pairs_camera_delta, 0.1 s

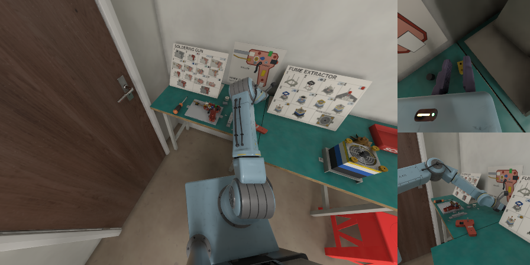R 496 -272 971, 69 -21 70, 64 63 -44, 23. Head -9 55. Camera 687, 0 -57 -82

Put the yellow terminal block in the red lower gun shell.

position x=+0 y=+3 z=+4
